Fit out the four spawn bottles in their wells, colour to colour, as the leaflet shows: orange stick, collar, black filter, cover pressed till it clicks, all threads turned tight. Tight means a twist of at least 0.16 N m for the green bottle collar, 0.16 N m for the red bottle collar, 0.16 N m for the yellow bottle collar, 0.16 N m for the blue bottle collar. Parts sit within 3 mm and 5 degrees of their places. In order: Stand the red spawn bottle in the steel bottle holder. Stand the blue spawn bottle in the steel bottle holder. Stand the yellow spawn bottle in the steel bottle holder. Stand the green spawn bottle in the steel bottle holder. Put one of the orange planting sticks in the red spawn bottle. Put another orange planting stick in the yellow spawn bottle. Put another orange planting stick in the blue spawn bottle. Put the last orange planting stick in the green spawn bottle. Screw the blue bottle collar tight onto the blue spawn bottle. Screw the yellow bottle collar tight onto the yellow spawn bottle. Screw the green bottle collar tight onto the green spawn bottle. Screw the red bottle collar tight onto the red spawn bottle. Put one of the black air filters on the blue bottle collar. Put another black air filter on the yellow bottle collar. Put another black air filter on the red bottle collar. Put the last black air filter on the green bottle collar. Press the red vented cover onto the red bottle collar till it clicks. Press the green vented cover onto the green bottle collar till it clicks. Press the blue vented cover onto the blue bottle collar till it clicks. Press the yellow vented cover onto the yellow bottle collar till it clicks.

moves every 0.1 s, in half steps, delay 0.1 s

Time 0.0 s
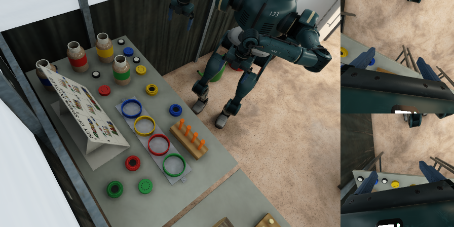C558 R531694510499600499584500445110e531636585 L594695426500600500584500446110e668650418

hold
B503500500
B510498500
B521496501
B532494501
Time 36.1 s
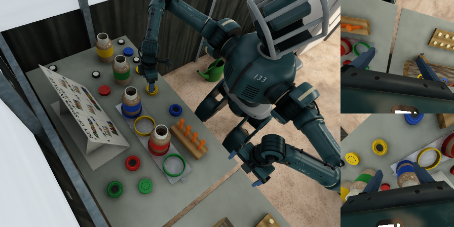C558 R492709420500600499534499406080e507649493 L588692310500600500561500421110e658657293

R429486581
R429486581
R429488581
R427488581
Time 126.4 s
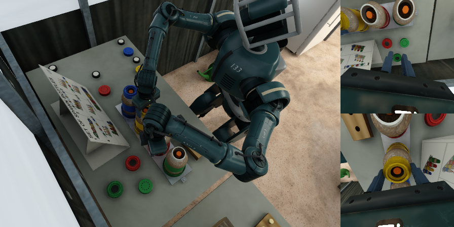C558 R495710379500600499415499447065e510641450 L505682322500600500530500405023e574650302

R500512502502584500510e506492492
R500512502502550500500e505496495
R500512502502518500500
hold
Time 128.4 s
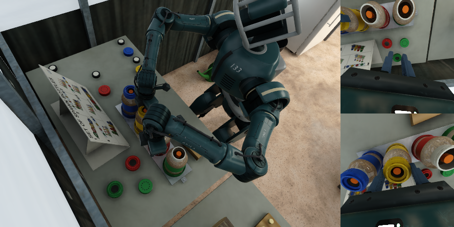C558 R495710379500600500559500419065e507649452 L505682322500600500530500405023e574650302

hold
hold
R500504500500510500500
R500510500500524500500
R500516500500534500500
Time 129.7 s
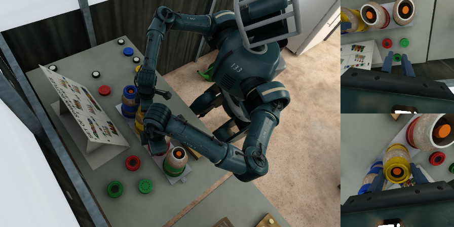C558 R495710379500600499504499400064e507649452 L505682322500600500530500405023e574650302

R500524502502538501500
R500526502502538500500
R500526502502538500500
R500526502502538500500
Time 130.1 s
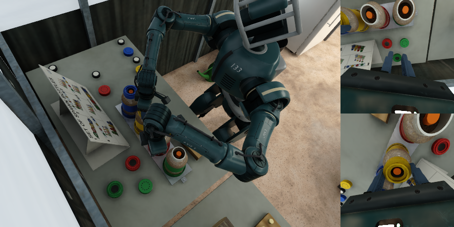C558 R495710379500600499479499402064e507648452 L505682322500600500530500405023e574650302

R500524502502538500500
R500526502502532500500
R498502499500496500500
hold
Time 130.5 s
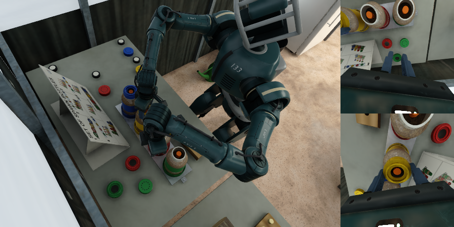C558 R495710379500600499456499410064e507648452 L505682322500600500530500405023e574650302

hold
hold
hold
hold
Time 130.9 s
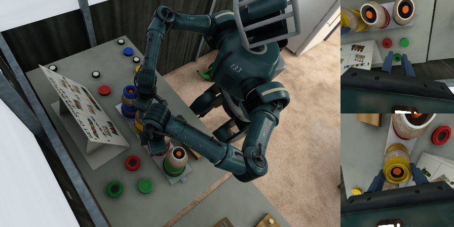C558 R494710378500600499462499408064e507648452 L505682322500600500530500405023e574650302

hold
R500502500502500500512
R500498502 L498504499
R500474500502500500500 L486520493499498502500
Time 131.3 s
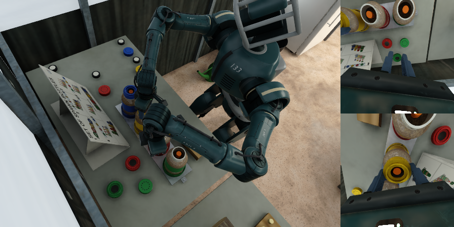C558 R494711378500600500462500408073e507648452 L505682322500600500530500405023e574650302

R499448502 L474540486499498504540
R498440509 L460560479497496507540
R497444523 L448574473498494509540
R496454554e496466554 L444578472498494509540
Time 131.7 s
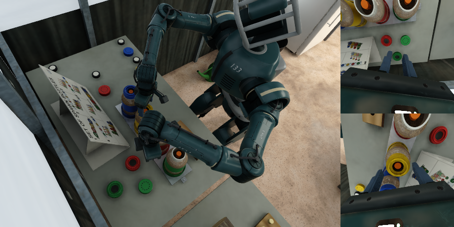C558 R494702379500600500462500408076e508644453 L500690319497600499532500405032e572654302

R494464586e491468584 L446580472496494509540
R493476602e491478601 L444578472496496511536
R494484606 L444578472496494511500
R494488606 L444580470496494511500
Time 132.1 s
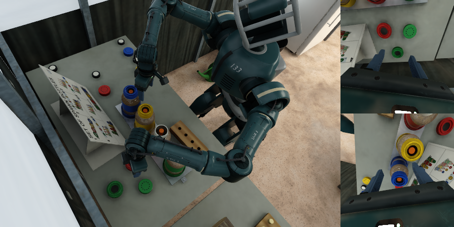C558 R494693399500600500462500408076e507638475 L486710312490599496536500407073e565663305

R494490606 L444580470496494509500e469532524
R495496592 L444578470496494509500e466528529
R496500569 L446576472496494511500
R499502537 L455566476496496509500
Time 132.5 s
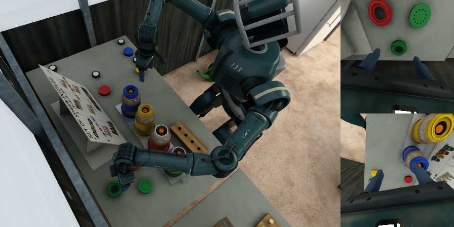C558 R493692420500600500462500408076e508639494 L474727305483598493541500409086e557670312

L467546481496496507500
L481524490
hold
hold
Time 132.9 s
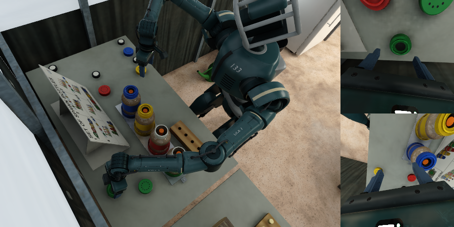C558 R493691423500600500462500408076e509639495 L469736302480598490543500410086e554674316

hold
hold
hold
L503514495
L508530490
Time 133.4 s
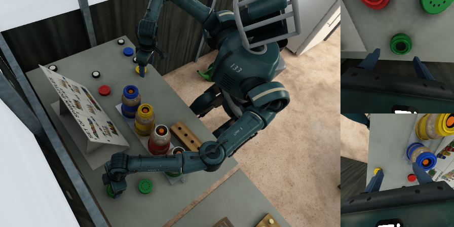C558 R493692423500600500462500408076e509639495 L468735302480597490543500410086e554674316

L508544490
L503548497
L499544502
L498534500
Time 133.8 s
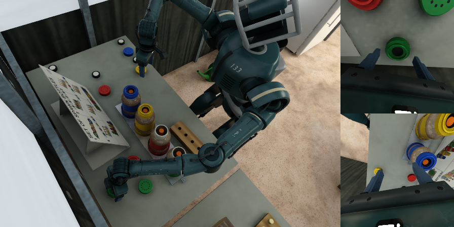C558 R493692423500600500462500408076e509639495 L470745300480597490543500410086e554679317

L500520500
hold
hold
L500500500500500500464
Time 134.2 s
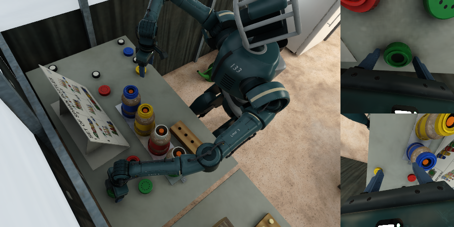C558 R493692423500600500462500408076e509639495 L470749300480597490543500410086e553681317

hold
hold
hold
hold
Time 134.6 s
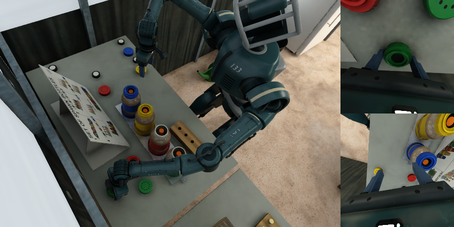C558 R493692423500600500462500408076e509639495 L470749300480597490543500410065e553681317

hold
hold
hold
L502476500
L506452501500498500500
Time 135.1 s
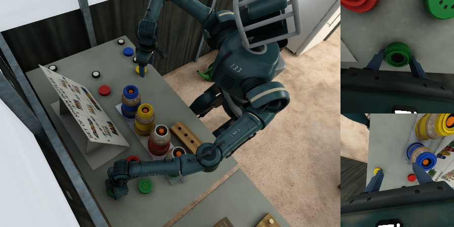C558 R493692423500600500462500408076e509639495 L470748300480597490543500410065e553681317

L522434507500486500500
L543428515500474500500e546452452
L558426519500466500500
L568430525502462500500
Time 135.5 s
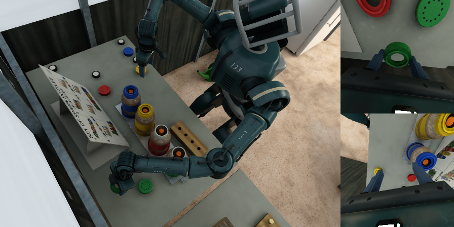C558 R493691422500600500462500408076e508638495 L478731303481597486557500418065e562671307

L574438528501458498500
L576438527501456498500
L577440529501454498500e545468475
L579442529500452498500e540468480
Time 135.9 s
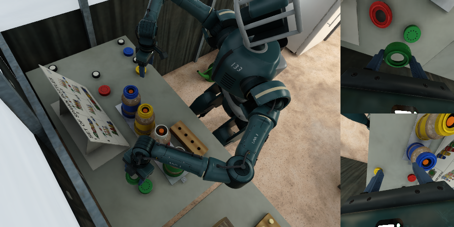C558 R493692423500600500462500408076e508638495 L494718310486597482580501441065e574664300

L579444531500452498500e539476483
L582446532502452500500e538476485
L584450532502450500500
L585454531500450498500
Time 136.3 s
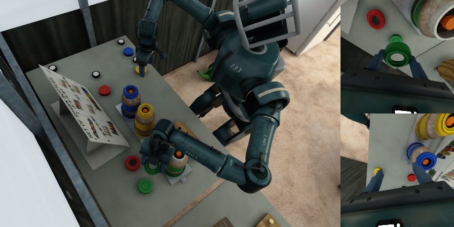C558 R493692423500600500462500408076e509639495 L512706316493597478596501473065e583659296

L588460533500450498500
L586466535501448498500
L575478530501454498500
L557488523501466498500
